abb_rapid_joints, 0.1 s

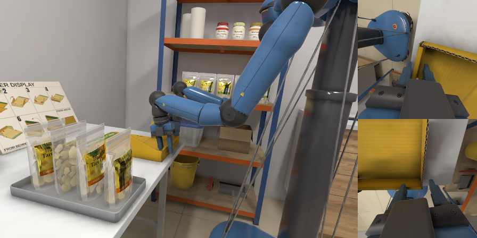R joints -14 9 99 -1 -108 3, 473 -122 813, 0 -2 -100, 19 -98 2, 60. L joints -18 17 80 4 -110 110, 465 71 777, -23 0 -97, 97 1 -23, 32. Torso joints 661. Base. Camera 236 841 1092, 23 -95 -21, -97 -25 8
T_ROB_R: MoveAbsJ [-13.8,8.9,99.1,-1.0,-108.1,2.6], vmax, fine, tool0;
T_ROB_R: g_MoveTo 59.7;
T_ROB_L: MoveAbsJ [-18.3,17.0,80.4,4.5,-109.9,110.0], vmax, fine, tool0;
T_ROB_L: g_MoveTo 31.5;
Set_torso [661.3];
Set_base [0.0,0.0,0.0];

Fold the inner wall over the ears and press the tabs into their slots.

T_ROB_R: MoveAbsJ [-11.8,8.3,102.3,-1.3,-109.7,1.4], vmax, fine, tool0;
T_ROB_L: MoveAbsJ [-20.1,11.7,88.1,1.2,-103.9,110.5], vmax, fine, tool0;
Set_base [0.5,0.2,0.0];
